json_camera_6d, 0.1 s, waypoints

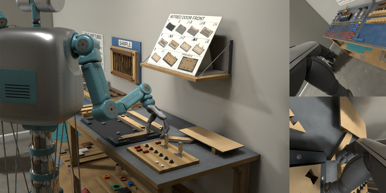R 55 182 1834, -20 97 -14, 95 15 -26, 61, tips 15 8 124, 21 85 125, 4 84 125. L -780 -258 2157, 1 97 25, 10 25 -96, 96, tips 15 12 123, 21 -106 124, 4 -106 125. Base. Camera 656, 0 -97 -25
{"right": {"position": [0.055, 0.182, 1.834], "rotation": [0.231, 0.185, 0.955, 0.953, 0.155, -0.260], "gripper": 0.061, "thumb": [0.015, 0.008, 0.124], "index": [0.021, 0.085, 0.125], "middle": [0.004, 0.084, 0.125]}, "left": {"position": [-0.780, -0.258, 2.157], "rotation": [0.995, -0.031, 0.096, 0.101, 0.250, -0.963], "gripper": 0.096, "thumb": [0.015, 0.012, 0.123], "index": [0.021, -0.106, 0.124], "middle": [0.004, -0.106, 0.125]}, "base": [0.000, 0.000, 0.000]}

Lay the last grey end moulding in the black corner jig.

{"right": {"position": [0.056, 0.175, 1.831], "rotation": [0.234, 0.189, 0.954, 0.951, 0.159, -0.265], "gripper": 0.061, "thumb": [0.015, 0.009, 0.125], "index": [0.023, 0.084, 0.125], "middle": [0.004, 0.085, 0.125]}, "left": {"position": [-0.780, -0.258, 2.157], "rotation": [0.995, -0.027, 0.092, 0.096, 0.249, -0.964], "gripper": 0.096, "thumb": [0.015, 0.012, 0.123], "index": [0.021, -0.106, 0.124], "middle": [0.004, -0.106, 0.125]}, "base": [0.000, 0.000, 0.000]}
